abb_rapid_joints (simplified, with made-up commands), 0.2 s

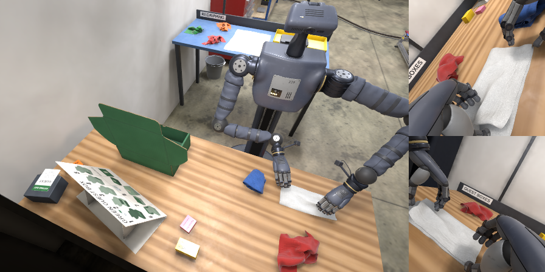R joints 27 11 -84 105 -34 -69 88, 409 137 32, 40 34 -85, 87 15 47, 40, tips 15 19 124, 21 75 125, 4 75 125, -12 75 122, -28 77 109. L joints 85 73 -121 105 87 -19 -14, 463 321 30, 0 0 -100, -74 67 0, 50, tips 15 -14 124, 21 -79 125, 4 -80 125, -12 -80 122, -27 -82 109. Torso joints 724. Base. Camera 1003 -134 962, -62 -18 -76, -30 95 2
T_ROB_R: MoveAbsJ [26.5,10.9,-84.4,104.7,-34.5,-68.7,88.3], v10, fine, tool0;
T_ROB_R: g_MoveTo 40.5;
T_ROB_R: Set_thumb [15.0,19.2,124.2];
T_ROB_R: Set_index [20.8,74.9,125.0];
T_ROB_R: Set_middle [4.2,74.5,125.0];
T_ROB_R: Set_ring [-12.0,75.0,121.7];
T_ROB_R: Set_little [-27.7,76.9,109.1];
T_ROB_L: MoveAbsJ [84.9,73.2,-121.4,105.3,87.2,-19.1,-13.7], v10, fine, tool0;
T_ROB_L: g_MoveTo 50.2;
T_ROB_L: Set_thumb [14.7,-14.2,124.3];
T_ROB_L: Set_index [21.3,-79.1,124.8];
T_ROB_L: Set_middle [4.5,-79.6,124.8];
T_ROB_L: Set_ring [-12.2,-79.9,121.6];
T_ROB_L: Set_little [-27.3,-82.2,109.4];
Set_torso [723.6];
Set_base [0.0,0.0,0.0];

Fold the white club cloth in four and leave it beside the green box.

T_ROB_R: MoveAbsJ [25.8,11.4,-84.8,107.1,-34.3,-69.9,87.2], v80, fine, tool0;
T_ROB_R: g_MoveTo 40.4;
T_ROB_R: Set_thumb [14.8,19.3,124.2];
T_ROB_R: Set_index [21.2,74.6,124.8];
T_ROB_R: Set_middle [4.2,75.4,124.8];
T_ROB_R: Set_ring [-12.0,75.1,121.6];
T_ROB_R: Set_little [-27.6,77.0,109.1];
T_ROB_L: MoveAbsJ [84.1,73.4,-120.9,104.9,89.9,-19.1,-17.5], v20, fine, tool0;
T_ROB_L: g_MoveTo 50.0;
T_ROB_L: Set_thumb [15.0,-13.6,123.8];
T_ROB_L: Set_index [20.7,-79.5,124.3];
T_ROB_L: Set_middle [4.5,-79.7,124.8];
T_ROB_L: Set_little [-27.2,-82.3,109.4];
